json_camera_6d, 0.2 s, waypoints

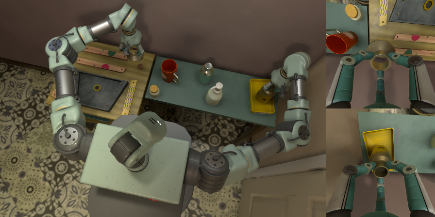R 522 -102 1169, 1 31 95, -75 -62 22, 28, tips 0 -20 146, 19 11 147, -19 12 146. L -139 -281 1166, 2 32 95, -94 34 -10, 39, tips 0 27 145, 24 -13 145, -24 -14 145. Base. Camera 1238, -1 -31 -95
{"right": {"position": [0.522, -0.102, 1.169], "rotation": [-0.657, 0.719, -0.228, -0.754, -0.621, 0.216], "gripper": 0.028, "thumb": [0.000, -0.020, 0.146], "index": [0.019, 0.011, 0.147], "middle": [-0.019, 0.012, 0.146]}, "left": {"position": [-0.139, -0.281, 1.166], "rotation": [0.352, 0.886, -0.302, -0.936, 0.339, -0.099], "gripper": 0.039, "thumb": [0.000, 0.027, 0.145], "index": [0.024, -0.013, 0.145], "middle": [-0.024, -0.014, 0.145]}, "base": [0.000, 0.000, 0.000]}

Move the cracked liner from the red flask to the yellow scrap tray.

{"right": {"position": [0.522, -0.101, 1.169], "rotation": [-0.660, 0.716, -0.228, -0.751, -0.624, 0.217], "gripper": 0.013, "thumb": [0.000, -0.005, 0.138], "index": [-0.002, -0.002, 0.134], "middle": [0.001, 0.000, 0.133]}, "left": {"position": [-0.139, -0.281, 1.166], "rotation": [0.353, 0.885, -0.303, -0.936, 0.339, -0.097], "gripper": 0.024, "thumb": [0.000, -0.001, 0.131], "index": [-0.012, 0.008, 0.120], "middle": [0.009, 0.008, 0.122]}, "base": [0.000, 0.000, 0.000]}
